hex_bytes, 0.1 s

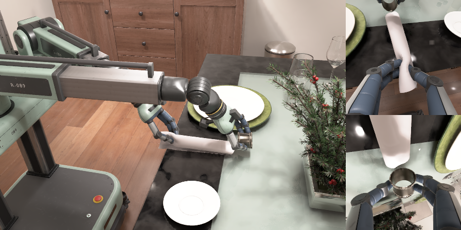R 190 628 780, 57 81 14, 18 -29 94, 42, tips 0 -30 145, 12 30 146, -12 28 146. L -35 653 836, 60 74 -31, -46 0 -89, 6, tips 0 12 146, 12 -10 148, -12 -12 147. Camera 684, -3 56 83, 100 5 0

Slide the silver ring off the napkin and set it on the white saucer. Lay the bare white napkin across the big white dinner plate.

7D77A37B4800800800C84800800800800800800800800800800800800800800800FFF800800800800800800800800800
